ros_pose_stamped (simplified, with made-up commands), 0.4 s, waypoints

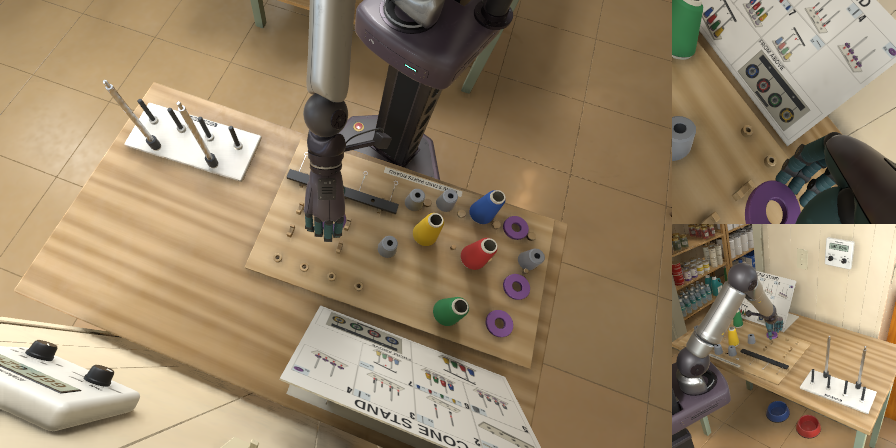R 542 184 110, 1 0 -100, 75 67 1, 50, tips 15 10 125, 21 76 126, 4 75 125, -12 68 122, -28 71 109. Base. Camera 764 361 871, -27 -20 -94, -65 76 2
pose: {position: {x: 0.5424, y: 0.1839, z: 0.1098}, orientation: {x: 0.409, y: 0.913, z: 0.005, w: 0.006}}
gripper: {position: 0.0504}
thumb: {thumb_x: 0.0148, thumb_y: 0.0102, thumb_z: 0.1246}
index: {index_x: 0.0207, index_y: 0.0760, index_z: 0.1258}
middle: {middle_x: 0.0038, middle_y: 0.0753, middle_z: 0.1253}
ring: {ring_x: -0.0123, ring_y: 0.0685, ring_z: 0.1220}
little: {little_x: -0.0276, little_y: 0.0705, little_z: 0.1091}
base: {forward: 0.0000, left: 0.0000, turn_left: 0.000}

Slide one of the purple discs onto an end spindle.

pose: {position: {x: 0.5323, y: 0.0144, z: 0.1324}, orientation: {x: 0.329, y: 0.944, z: 0.009, w: 0.002}}
gripper: {position: 0.0358}
thumb: {thumb_x: 0.0157, thumb_y: 0.0262, thumb_z: 0.1233}
index: {index_x: 0.0203, index_y: 0.0663, index_z: 0.1244}
middle: {middle_x: 0.0041, middle_y: 0.0696, middle_z: 0.1241}
ring: {ring_x: -0.0124, ring_y: 0.0684, ring_z: 0.1220}
little: {little_x: -0.0275, little_y: 0.0703, little_z: 0.1091}
base: {forward: -0.0001, left: 0.0001, turn_left: 0.000}
